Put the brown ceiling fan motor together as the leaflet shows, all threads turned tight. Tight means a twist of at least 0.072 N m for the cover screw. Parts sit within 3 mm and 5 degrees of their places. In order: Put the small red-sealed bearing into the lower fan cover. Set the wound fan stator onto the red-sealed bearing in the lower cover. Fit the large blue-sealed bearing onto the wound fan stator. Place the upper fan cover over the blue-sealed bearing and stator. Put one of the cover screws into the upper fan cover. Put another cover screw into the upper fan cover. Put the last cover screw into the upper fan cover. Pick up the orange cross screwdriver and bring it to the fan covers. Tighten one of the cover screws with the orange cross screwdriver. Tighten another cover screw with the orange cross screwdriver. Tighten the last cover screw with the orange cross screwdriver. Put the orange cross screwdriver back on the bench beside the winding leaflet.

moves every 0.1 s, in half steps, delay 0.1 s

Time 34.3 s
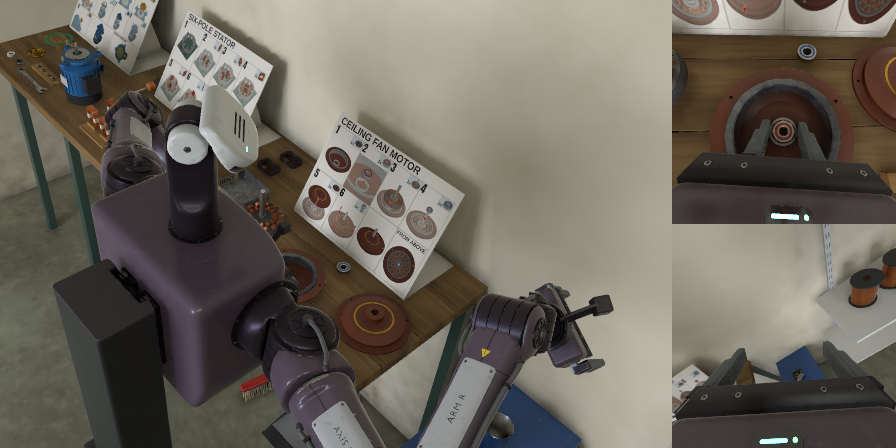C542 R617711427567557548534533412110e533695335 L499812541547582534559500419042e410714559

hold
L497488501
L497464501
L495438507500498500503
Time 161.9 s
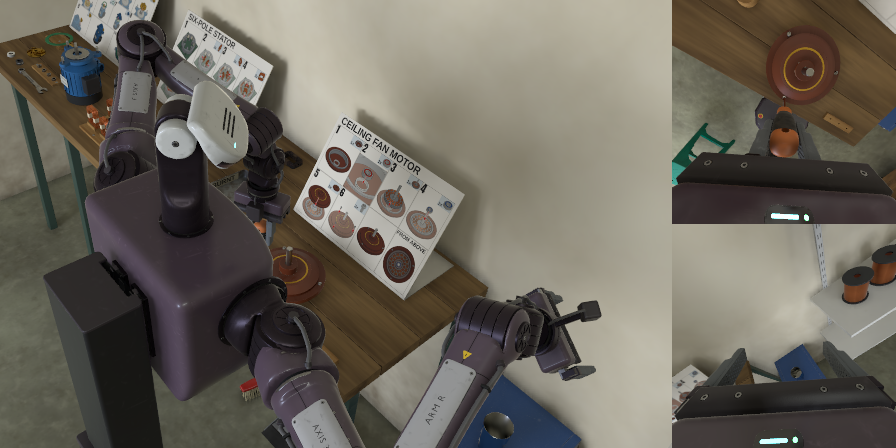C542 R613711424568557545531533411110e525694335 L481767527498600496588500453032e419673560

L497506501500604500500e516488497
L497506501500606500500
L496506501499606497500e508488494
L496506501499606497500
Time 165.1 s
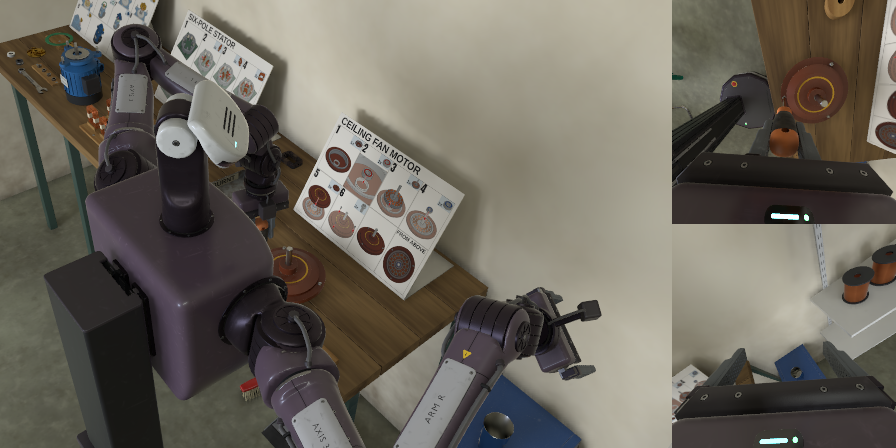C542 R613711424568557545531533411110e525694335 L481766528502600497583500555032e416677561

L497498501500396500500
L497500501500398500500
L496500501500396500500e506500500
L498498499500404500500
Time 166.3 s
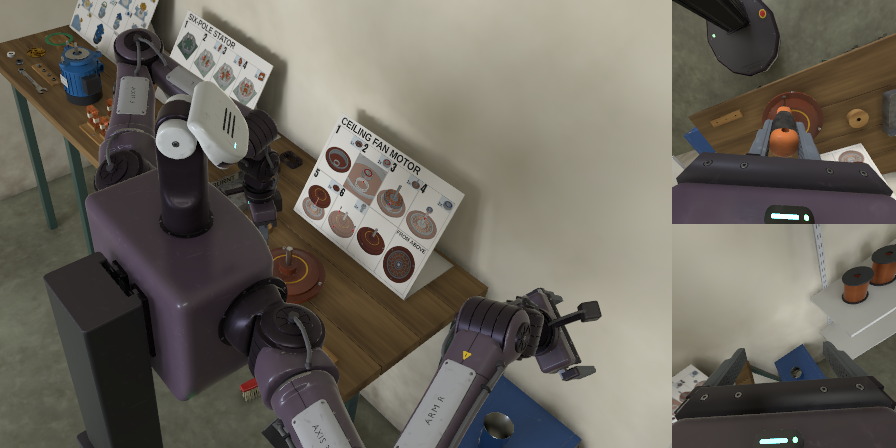C542 R613711424568557545531533411110e525694335 L481768528504600501472500596032e417679561

L496506501500508500500
L496506501500544500500
L496506501500584500500e501494496
L496506499500602500500
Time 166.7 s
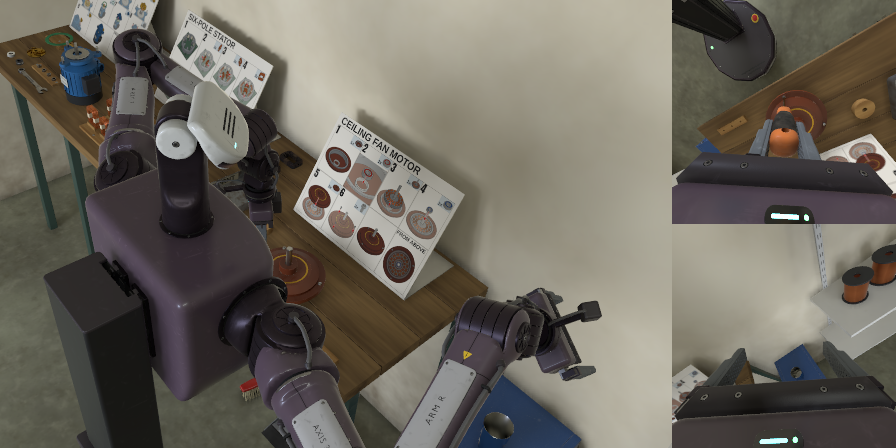C542 R613711424568557545531533411110e525695335 L481768528504600500495500600032e416679562

L496506499502606501500
L496506499502606501500
L496506501500606500500e505494498
L496506501500606500500
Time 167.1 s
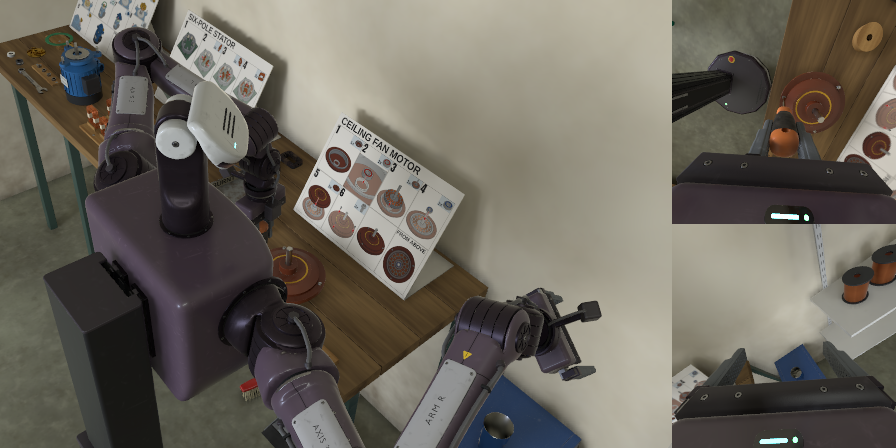C542 R613711424568557545531533411110e525694335 L481768527503600497568500573032e416678561

L496506501500606500500e511490500
L496506501501606498500
L496506501501606498500
L496508501501606498500e515486495
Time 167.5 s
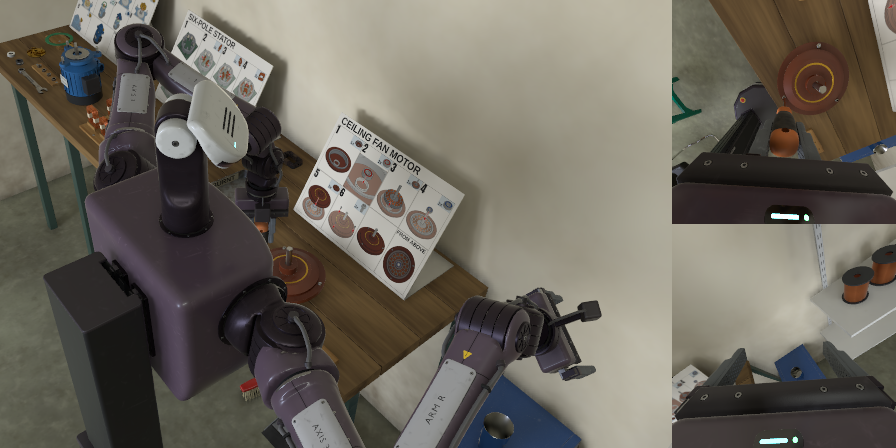C542 R613711424568557545531533411110e525694335 L481768527500600496600500502032e417676561

L496508501501606498500
L496508501501606498500
L497508501500606500500
L497508503500606500500e514488496
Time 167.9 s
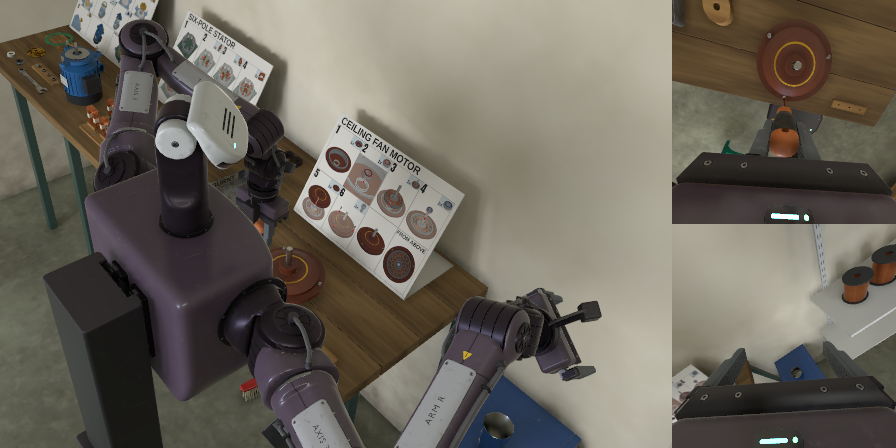C542 R613711424568557545531533411110e525694335 L481768527497600497571500429032e420673560

L497508503499606497500e508486494
L496508501499606497500e508488494
L497508501501606498500e512490496
L497508501501606498500e508492496
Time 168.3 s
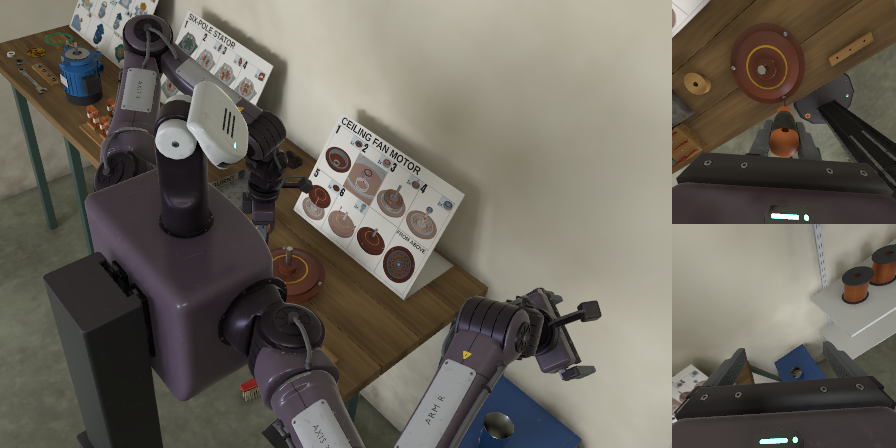C542 R613711424568557545531533411110e525694335 L481768528496600500498500400032e422670558

L497508501498606499500e503492497
L497508501498606499500e503494497
L497508501499606497500e499510504
L496508501499606497500e495518507
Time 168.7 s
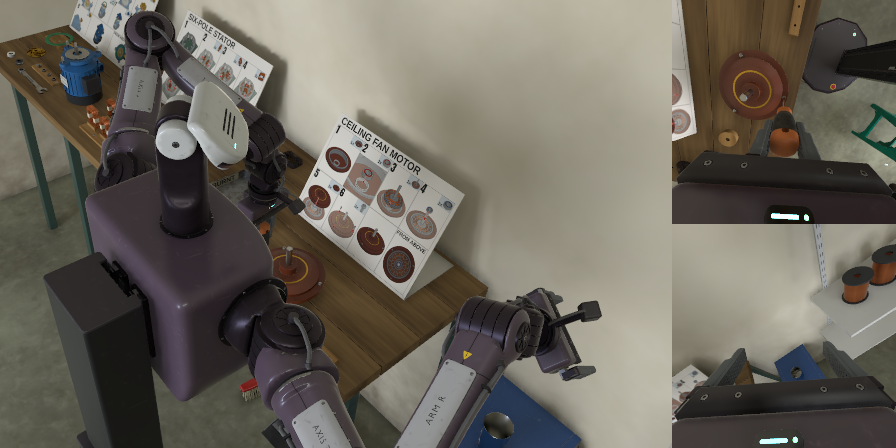C542 R613711424568557545531533411110e525695335 L481768528496600503427499432032e424667557

L497506501498598499500e494508504
L497498501498560499500
L496490499500514500500
L496488499500460500500
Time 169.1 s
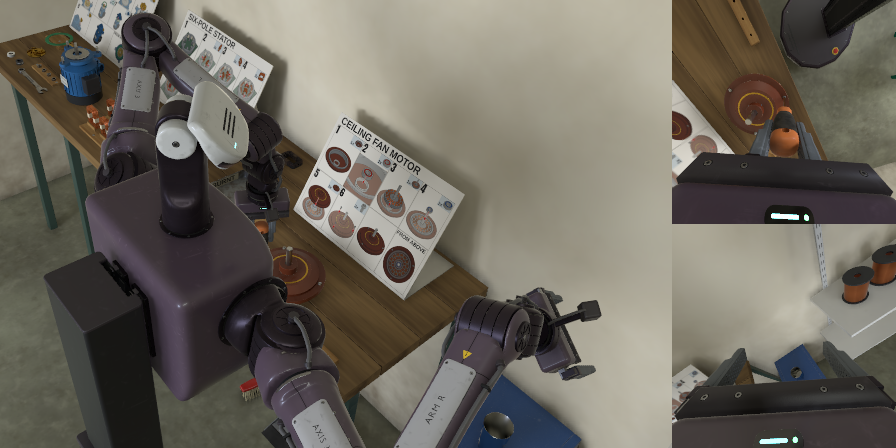C542 R613711424568557545531533411110e525695335 L481767528499600504402499480032e422669558

L496494499500418500500
L496498499500400500500e505506504
L496500499500396500500
L496500499501396498500
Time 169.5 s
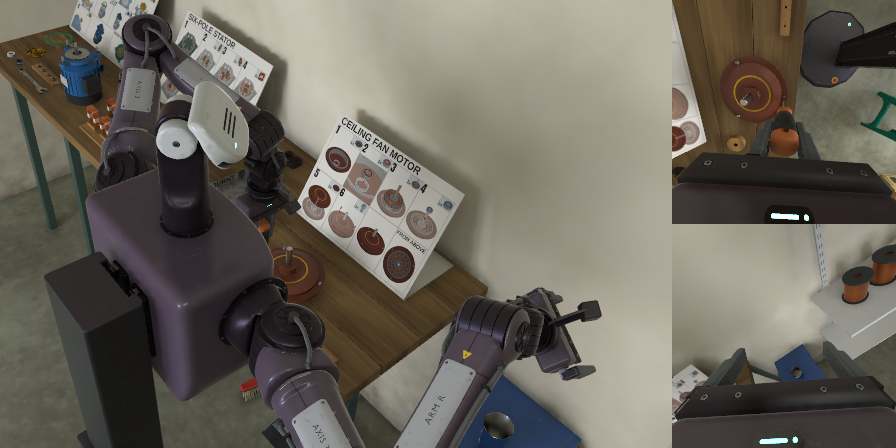C542 R613711424568557545531533411110e525695335 L481766528497600502431499427032e422670558

L498500499501396498500e499502502
L497498501500396500500e501494498
L498498499500396500500
L496500499500396500500
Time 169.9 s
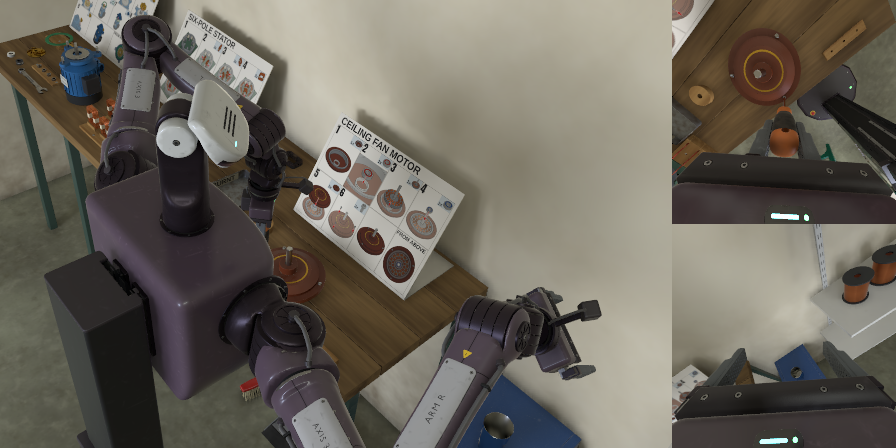C542 R613711424568557545531533411110e525694335 L481766528496600499505500400032e422670559

L496500499500396500500e492510504
L498500499500398500500
L498498499500396500500
L497498501500396500500e489510502
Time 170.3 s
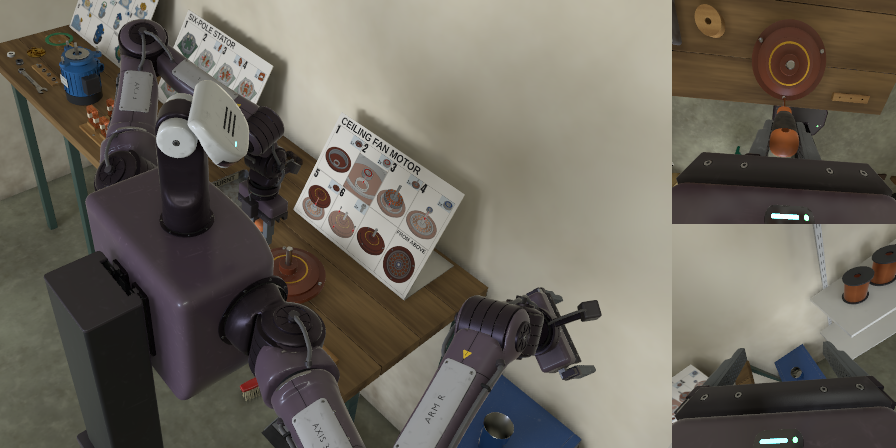C542 R613711424568557545531533411110e525694335 L481766528498600497575500434032e420673560

L497500501500396500500
L498500499500396500500
L498498499500396500500e495508502
L498498499500396500500
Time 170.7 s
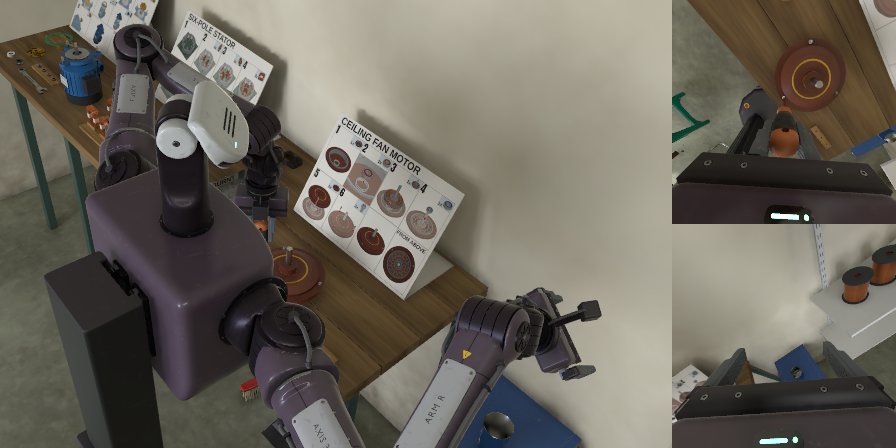C542 R613711424568557545531533411110e525695335 L481766528501600496600500508032e417676561

L498500499500396500500
L497500501500396500500e497506501
L497498501500396500500
L497498501500396500500
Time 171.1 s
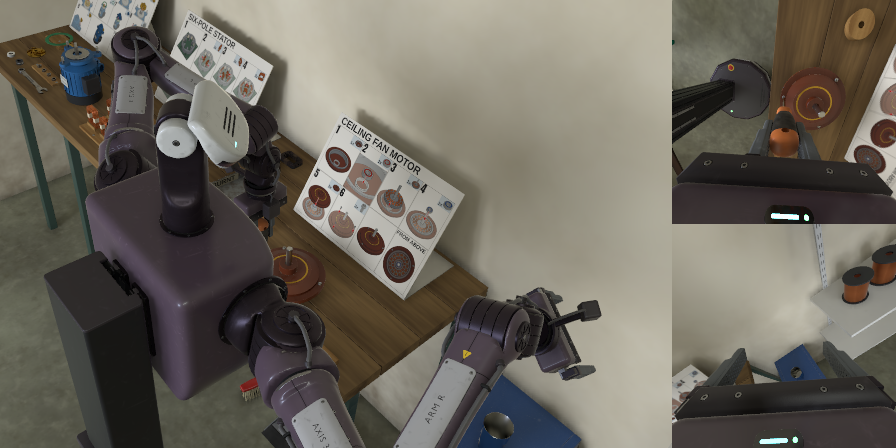C542 R613711424568557545531533411110e525694335 L481766528503600498563500577032e416678561

L496500501500396500500e504502501
L498500499500396500500
L498498499500404500500
L496500501500440500500
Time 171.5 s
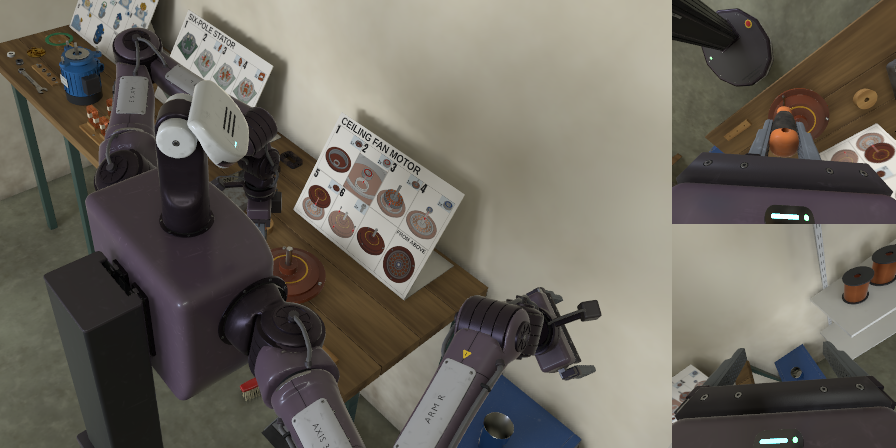C542 R613711424568557545531533411110e525694335 L481766528504600501489500599032e416679561

L496504501
L498510499e504498501
L498512499e504498501
L496508501500500500500e502500501
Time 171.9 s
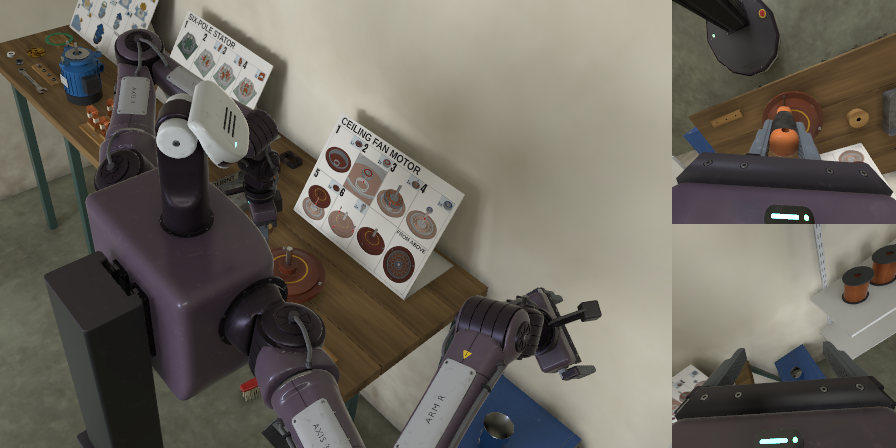C542 R613711424568557545531533411110e525694335 L482768528504600501472500596032e417679562

hold
hold
hold
L496508501499544502500
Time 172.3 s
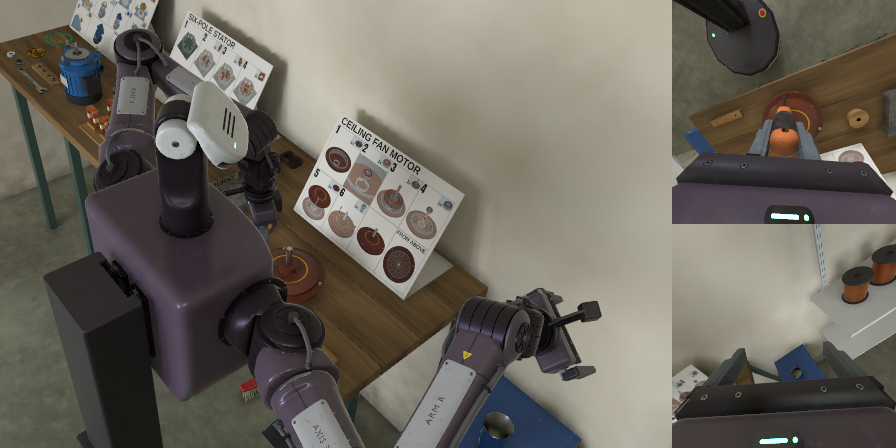C542 R613711424568557545531533411110e525694335 L482768528504600501472500596032e417679562

L496508501500588500500
L494508498500604500500e498498499
L496508499500606500500e505492498
L496508501500606500500e507498498
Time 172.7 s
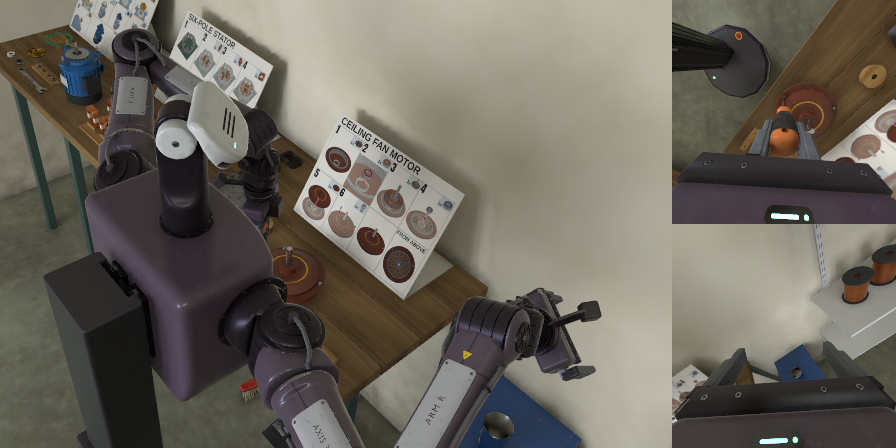C542 R613711424568557545531533411110e525694335 L482768528504600499534500594032e416679561

L496508501502606501500e506496500
L496508501502606501500e511492500
L496508501500606500500e511494500
L494508500501606498500e511494498
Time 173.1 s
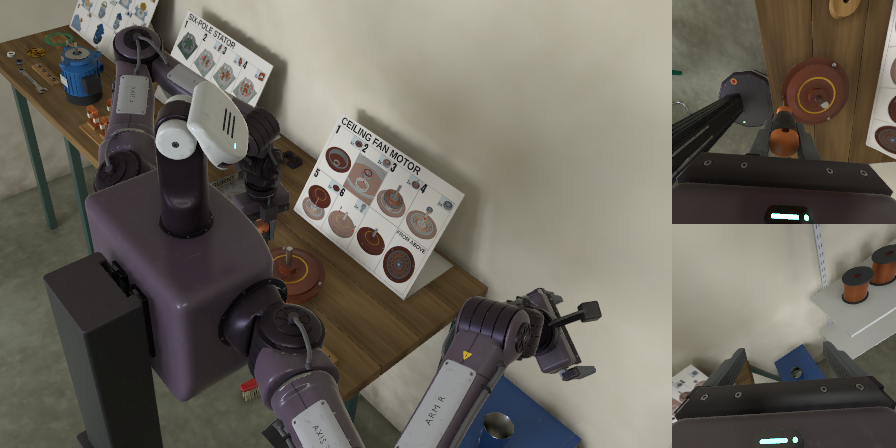C542 R613711424568557545531533411110e525695335 L482768527501600496591501541032e417677561

L494508500501606498500e511492498
L496508501501606498500e513492498
L495508502501606498500e516494497
L497508503501606498500e516490497
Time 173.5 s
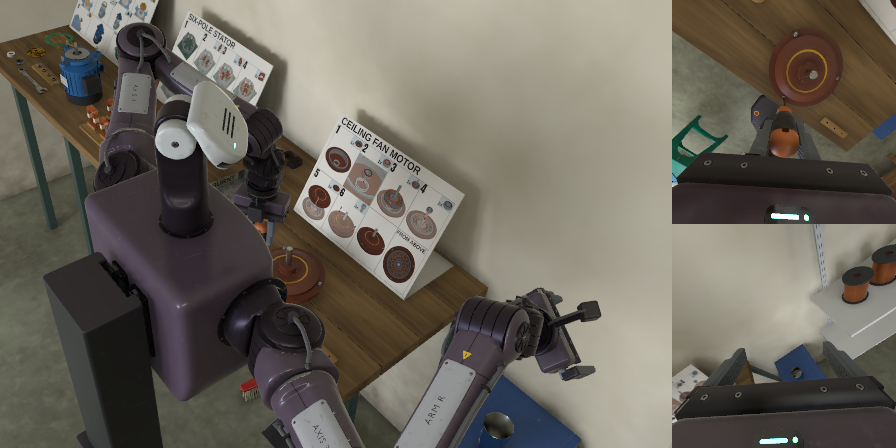C542 R613711424568557545531533411110e525695335 L481768527498600496593500463032e419675560

L497508501501606498500e517488495
L497508501501606498500e517490495
L497508501501606498500e511492498
L497508503501606498500e510492497
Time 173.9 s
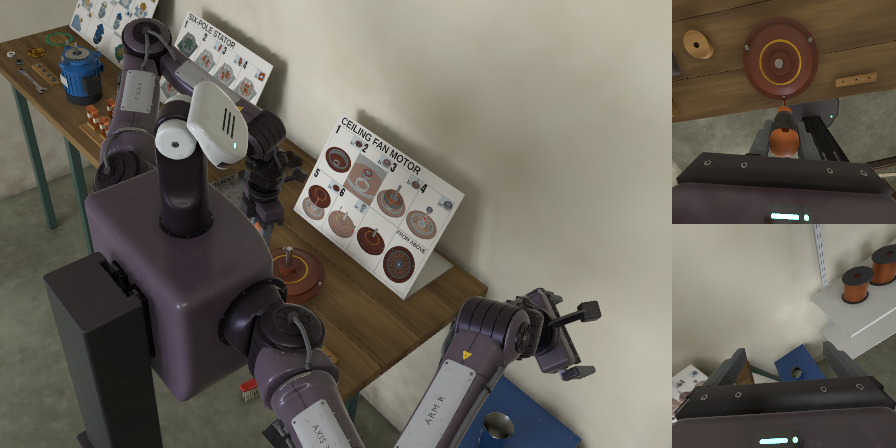C542 R613711424568557545531533411110e525695335 L481768527496600498537500407032e422672559

L497508503499604497500e508492496
L497508501499606497500e506492496
L497508501499606497500e506492496
L497508501499606497500e501494496
